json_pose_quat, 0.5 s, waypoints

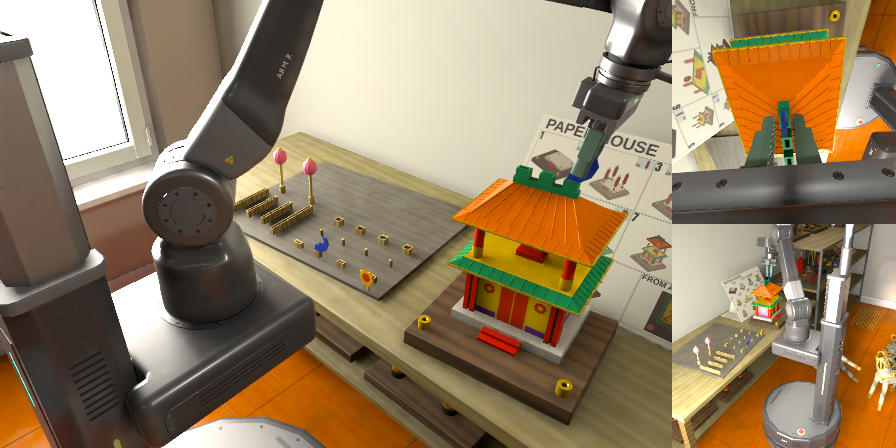R 467 -376 331, -2 16 -99, -100 -8 1, 18. Base. Camera -261 -605 651, 61 61 -52, 70 -72 -2
{"arm": {"position": [0.467, -0.376, 0.331], "rotation": [0.052, -0.732, 0.676, 0.064], "gripper": 0.018}, "base": [0.000, 0.000, 0.000]}

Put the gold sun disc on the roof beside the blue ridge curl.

{"arm": {"position": [0.452, -0.337, 0.380], "rotation": [0.054, -0.731, 0.677, 0.066], "gripper": 0.024}}
